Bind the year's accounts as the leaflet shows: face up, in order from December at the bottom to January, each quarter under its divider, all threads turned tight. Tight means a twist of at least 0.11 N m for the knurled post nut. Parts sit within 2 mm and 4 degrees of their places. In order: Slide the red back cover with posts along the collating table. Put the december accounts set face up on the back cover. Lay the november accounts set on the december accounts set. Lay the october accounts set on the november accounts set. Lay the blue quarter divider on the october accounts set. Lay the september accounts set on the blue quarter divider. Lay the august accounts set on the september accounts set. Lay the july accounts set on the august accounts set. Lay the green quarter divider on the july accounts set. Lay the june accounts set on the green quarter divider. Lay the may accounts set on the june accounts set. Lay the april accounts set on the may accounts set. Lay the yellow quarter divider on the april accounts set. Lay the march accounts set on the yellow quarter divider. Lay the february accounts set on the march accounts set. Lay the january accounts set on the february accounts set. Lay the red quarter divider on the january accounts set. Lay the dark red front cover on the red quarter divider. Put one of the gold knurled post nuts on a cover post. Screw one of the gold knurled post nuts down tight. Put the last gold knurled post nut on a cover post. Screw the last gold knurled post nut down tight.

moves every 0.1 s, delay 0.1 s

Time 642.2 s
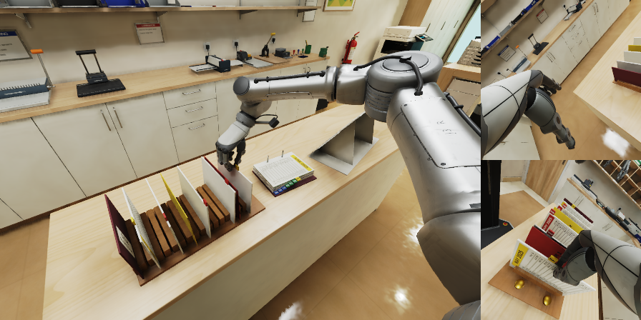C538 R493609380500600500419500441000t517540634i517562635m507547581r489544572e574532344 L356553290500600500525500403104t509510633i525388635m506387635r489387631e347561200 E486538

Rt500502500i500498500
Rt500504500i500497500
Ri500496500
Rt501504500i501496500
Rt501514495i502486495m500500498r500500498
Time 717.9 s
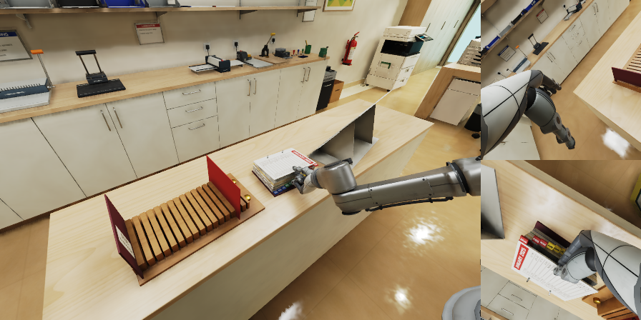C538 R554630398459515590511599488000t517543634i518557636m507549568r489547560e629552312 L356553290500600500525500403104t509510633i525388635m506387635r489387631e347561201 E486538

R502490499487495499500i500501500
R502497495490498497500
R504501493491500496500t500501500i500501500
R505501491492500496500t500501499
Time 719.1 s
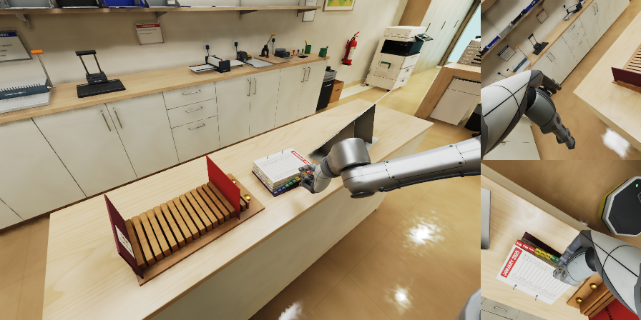C538 R553618384460541582514591461000t517540634i517563636m507548573r489545566e627530310 L356553290500600500525500403104t509510633i525388635m506387635r489387631e346561201 E486538

R459461495477522505500m499501504r500499504
R461464495476523505500m499500502r500499502
R461465495475524505500
R459467495475524505500m500499501
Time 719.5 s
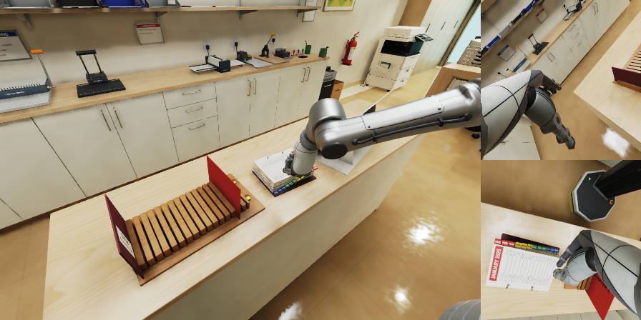C538 R539603382481564574491574433000t517540634i517562636m506548579r489544571e614518320 L356553290500600500525500403104t509510633i525388635m506387635r489387631e347561201 E486538

R457471496475524506500m500499501
R455475496476524506500m500500501e455489525
R454480496476524505500e454493524
R453483496476524505500e455500523
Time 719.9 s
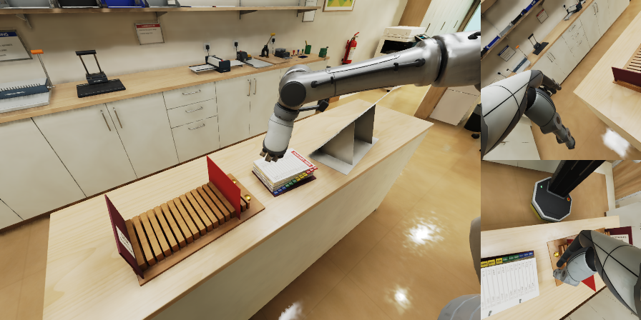C538 R519593379499588548457543421000t517540634i517562636m506547580r489544571e596513329 L356553290500600500525500403104t509510633i525388635m506387635r489387631e347561201 E486538

R453489496476524506500e458507522
R453494496476524506500e461511520
R453500496477523506500e462515519
R452504495480521506500e466522519
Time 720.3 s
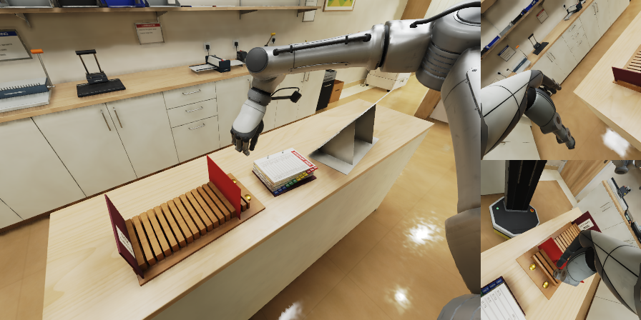C538 R502590376503598519432516429000t517540634i517562636m506547580r489544571e580516337 L356553290500600500525500403104t509510633i525388635m506387635r489387631e347561200 E486538

R458514495486515504500e474529517
R467522495492508503500
R482522497497503502500
R493515498
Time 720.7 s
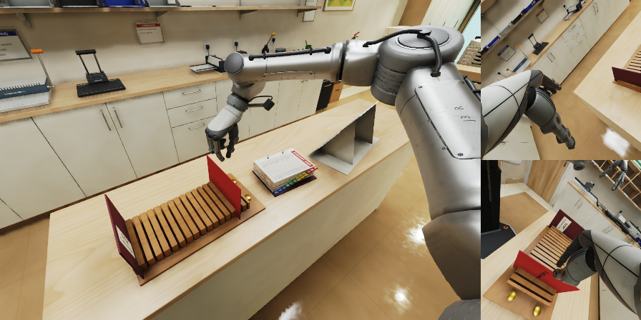C538 R485596374501600500420501441000t517540634i517562636m506547580r489544571e571525343 L356553290500600500525500403104t509510633i525388635m506387635r489387631e347561200 E486538

R500508499
R501503499
R501501499
hold
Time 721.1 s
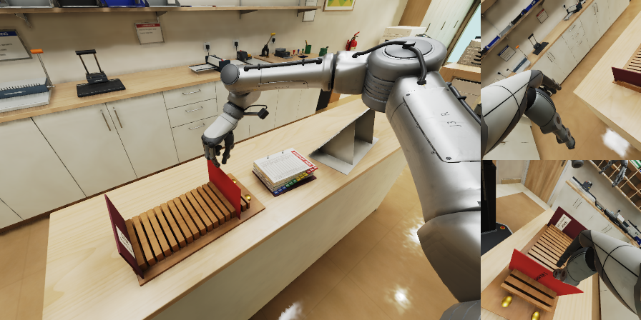C538 R484600374500600500419500441000t517540634i517562636m506547580r489544571e571526343 L356553290500600500525500403104t509510633i525388635m506387635r489387631e347561200 E486538

hold
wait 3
R502499499
R503499499
hold
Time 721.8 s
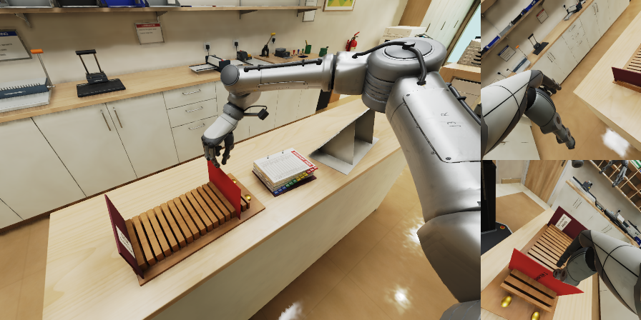C538 R484600374500600500419500441000t517540634i517562636m506547580r489544571e571526343 L356553290500600500525500403104t509510633i525388635m506387635r489387631e347561200 E486538

hold
hold
R501502499
R501506499
R501510499
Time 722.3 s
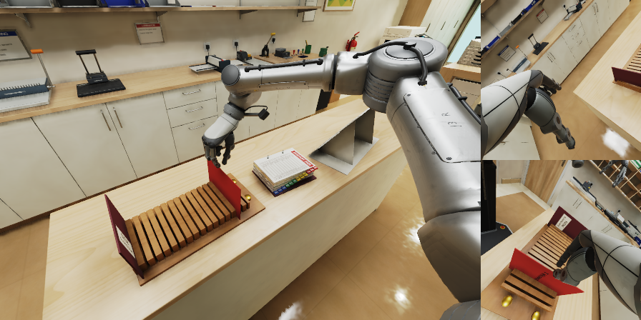C538 R485601374500600500419500441000t517540634i517562636m506547580r489544571e572527343 L356553290500600500525500403104t509510633i525388635m506387635r489387631e347561200 E486538

R501512499e496506502
R501514499e496506502
R501513498
R501511498
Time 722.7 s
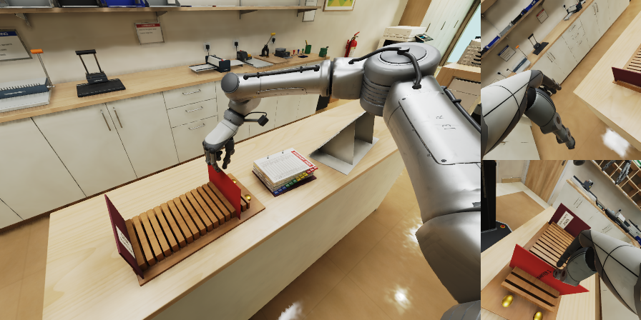C538 R485607374500600500419500441000t517540634i517562636m506547580r489544571e571530344 L356553290500600500525500403104t509510633i525388635m506387635r489387631e347561200 E486538

R500508498
hold
hold
hold
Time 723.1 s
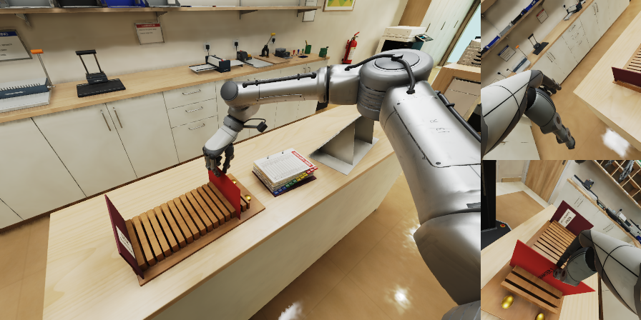C538 R484609373500600500419500441000t517540634i517562636m506547580r489544571e570531344 L356553290500600500525500403104t509510633i525388635m506387635r489387631e347561200 E486538

Ri500498500
Rt500503501i500495500
Ri500495500
Rt501504500i501495499
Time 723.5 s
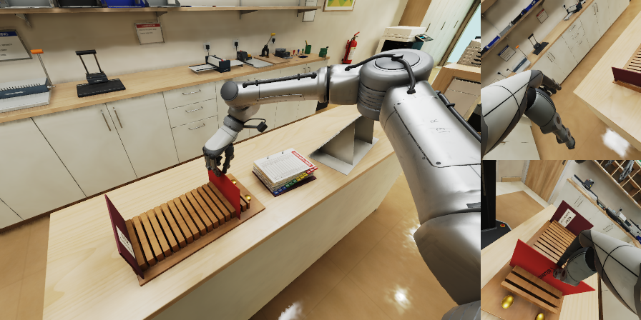C538 R484609373500600500419500441000t517541635i517559636m506547580r489544571e571531344 L356553290500600500525500403104t509510633i525388635m506387635r489387631e347561200 E486538

Rt500502499i500497499
R502493499t502518493i503483493m500500498r500500499
R502485499t504533484i506469483m500500496r500500497
R501471499t506542476i509460474r500500497e499487497
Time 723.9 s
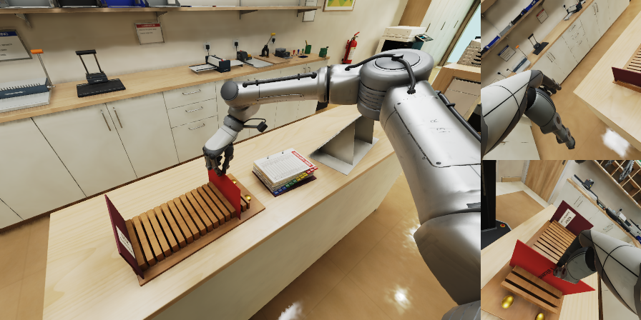C538 R484608373500600500419500441000t517544634i518556635m506547579r489544570e571530344 L356553290500600500525500403104t509510633i525388635m506387635r489387631e347561200 E486538

R501459499t505540476m500500497r500500497e498480495
R501444499t505540477m500500497r500500497e499475493
R501436499t505539477m500500497r500500497e499475492
R501431499t505539477i509460473m500500497r500501497e499481494
